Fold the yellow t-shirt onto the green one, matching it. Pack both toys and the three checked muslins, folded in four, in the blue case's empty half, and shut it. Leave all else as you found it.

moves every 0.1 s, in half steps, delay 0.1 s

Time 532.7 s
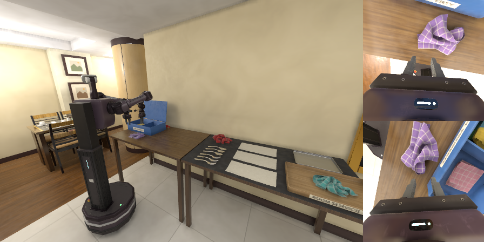C515 R368619674491600500506500600040e408529610 L325622671502600504589500454040e253531664

hold
hold
hold
hold
hold
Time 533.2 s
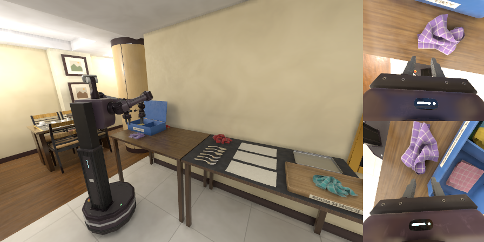C515 R368619673491600501506500600040e409528610 L325621670502600505589500454040e253531664

hold
L496530497500498500500
L496562497500494500500
L496576499500492500500
L498574500500494498500
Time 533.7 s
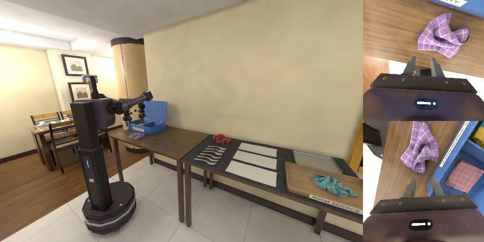C515 R368619673491600501506500600040e409528610 L325632670502600504590500457040e254538666

L498574500500494498500e512540504
L498574498500494500500
L498572498502494500500
L498566498502494498500
L496540499500496498500
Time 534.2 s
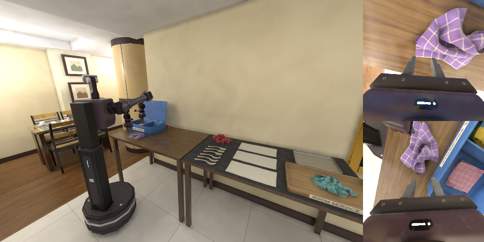C515 R368619673491600501506500600040e409528610 L325654670502600505593500463040e258550666

L496512499
hold
hold
L496524497
L494548497e502548498
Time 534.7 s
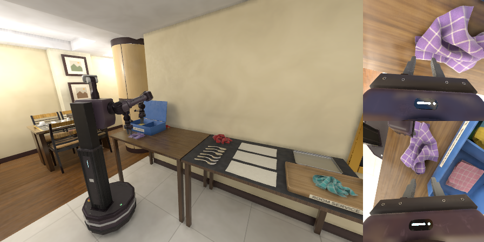C515 R368619673491600501506500600040e409528610 L325657670502600505593500463040e258552666

L496540497e500548498
L496520497e500528498
L496508497e504514499
Le504506499
hold
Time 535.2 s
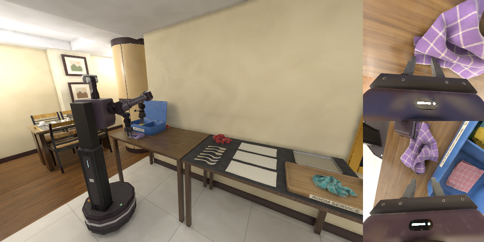C515 R368619673491600501506500600040e409528610 L324663670502600505593500463040e258559666

hold
L498500498500500500495
hold
hold
hold
hold
